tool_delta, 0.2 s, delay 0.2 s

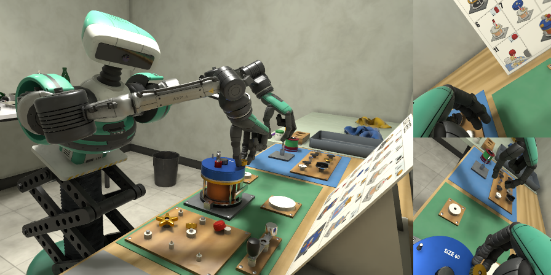R 103 241 725, 0 100 0, 63 0 77, 15, tips 15 31 125, 24 61 125, 6 61 125, -10 41 65, -22 39 58. L 236 224 932, 0 100 0, -89 0 45, 29, tips 15 -24 124, 24 -69 125, 6 -69 125, -10 -40 66, -22 -40 59. Base. Camera 356, 1 25 97, 100 -5 0

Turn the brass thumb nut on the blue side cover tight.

R500500500500500513485t502527490i498489496m499487494r500500496l501501496 L500500500500500500501t500501501i500500500m499500501r500500500l501500499 B500500500
